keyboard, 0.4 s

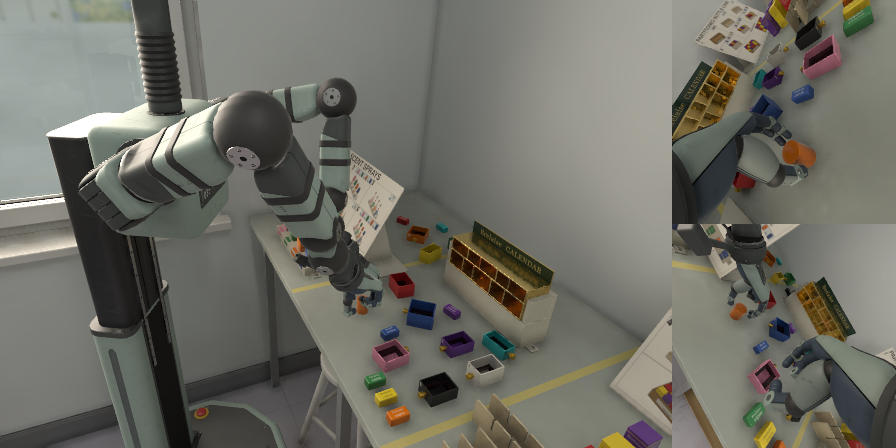R 61 568 719, -1 100 0, 77 1 64, 12, tips 14 22 91, 14 57 91, 6 37 63, -8 34 56. L 82 671 899, 0 100 0, -93 0 36, 40, tips 12 -13 105, 20 -65 105, 5 -65 105, -8 -34 55. Base. Camera 708, 1 46 89, 100 -2 0

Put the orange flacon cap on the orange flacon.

R> x1 L> f1 x6 thumb 0 -5 0 index 0 4 0 middle 0 4 0
